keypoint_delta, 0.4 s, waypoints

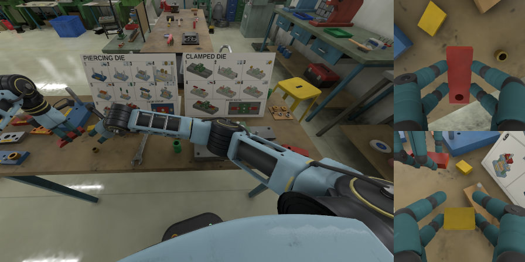R -373 420 332, -70 64 32, 41 0 91, 33, tips 19 -25 131, 19 25 131, -19 27 131, -19 -27 131. L -516 437 322, 0 100 0, 83 0 -56, 26, tips 19 21 130, 19 -21 131, -19 -21 131, -19 21 130. Base. Camera 514, 0 79 61, 100 0 0

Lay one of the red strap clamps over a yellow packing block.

R501449499497499496501499504t500500500i500500500m500471489r500530489 L500448500487499508512499491t500482494i500527488m500527488r500474489 B500500500
